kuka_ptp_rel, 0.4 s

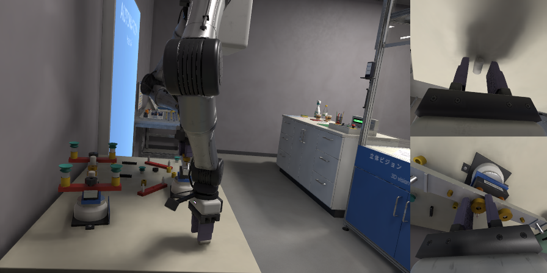R joints 31 25 -124 121 13 -84 -97, 50 -88 154, 0 0 -100, -60 80 0, 25. L joints 15 54 -115 101 -7 -46 -54, 19 319 38, 0 0 -100, 29 -96 0, 35. Torso joints 692. Base. Camera 134 1086 439, -13 -98 -18, -99 11 10

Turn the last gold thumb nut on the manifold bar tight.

R: PTP_REL {A1 -12.31, A2 5.16, A3 14.60, A4 -0.06, A5 -4.70, A6 -2.34, A7 30.64}
R: GRIP(0.0)
